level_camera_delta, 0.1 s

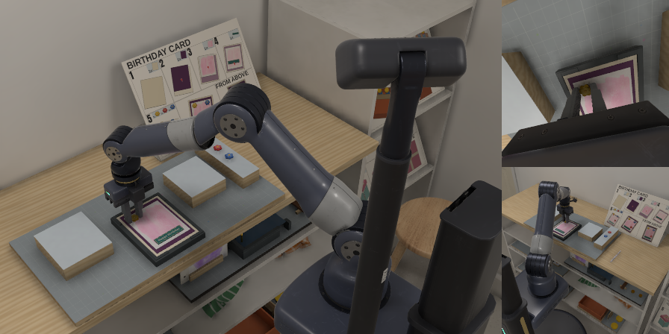R -292 1100 1144, 0 100 0, 75 0 67, 21. Base. Camera 1152, 0 64 77, 100 0 0

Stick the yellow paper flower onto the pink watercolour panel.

R500502500500500500511 B500500500
